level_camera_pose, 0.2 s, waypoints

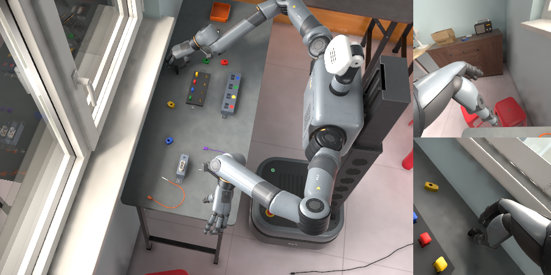R -81 1738 1341, -22 97 -5, -95 -23 -20, 29, tips 17 25 123, 26 71 124, 6 69 125, -13 40 66. L 53 1622 598, -40 91 -12, -11 8 99, 96, tips 17 13 122, 29 -106 123, 6 -107 125, -18 -107 121. Base. Camera 1776, 3 87 49, 100 -3 0
R480935585478597495405477480029t500500500i500500500m500500500r500500500 L513906399460591488489508599096t500500500i500500500m500500500r500500500 B500500500

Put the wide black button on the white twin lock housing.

R480936585482598496404482480025t500503500i500499500m500498499r500501500
